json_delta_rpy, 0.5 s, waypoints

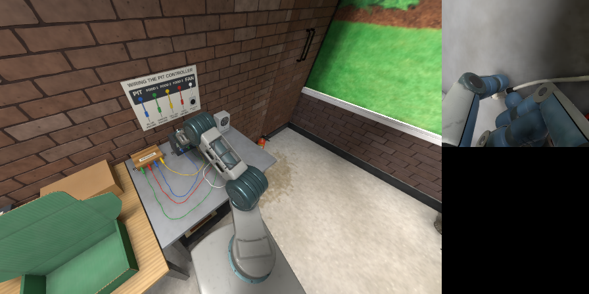R 666 -99 5, 16 -59 -79, 35 78 -52, 2, tips 0 -25 162, -16 0 124, 0 -4 146, 23 0 95. Base. Camera 13 132 738, 64 -27 -72, -39 -92 0

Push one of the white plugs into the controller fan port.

{"arm": {"position": {"x": 0.6, "y": 1.5, "z": -3.3}, "rotation": {"roll": 0.2, "pitch": 0.1, "yaw": 0.3}, "grip": 0.00, "thumb": {"thumb_x": 0.0, "thumb_y": 26.0, "thumb_z": -13.0}, "index": {"index_x": -2.6, "index_y": 0.0, "index_z": -3.3}, "middle": {"middle_x": 0.0, "middle_y": -11.1, "middle_z": -9.3}, "ring": {"ring_x": 0.3, "ring_y": 0.0, "ring_z": 3.3}}}
